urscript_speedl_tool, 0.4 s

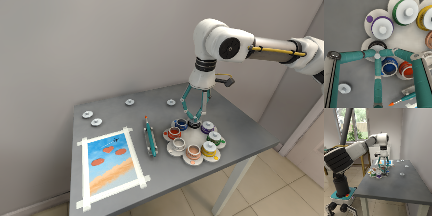R 130 396 446, 0 100 0, -79 0 -62, 8, tips 0 -12 198, 8 5 198, -9 5 198. Base. Camera 441, 1 62 79, 100 -1 0

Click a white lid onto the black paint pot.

speedl(in_tool([-0.007, -0.001, -0.041, 0.00, 0.00, 0.00]), a=5)
rq_move(234)
set_thumb([0.000, -0.017, 0.002])
set_index([0.018, 0.010, 0.002])
set_middle([-0.019, 0.010, 0.003])
set_base([-0.001, 0.000, 0.000])
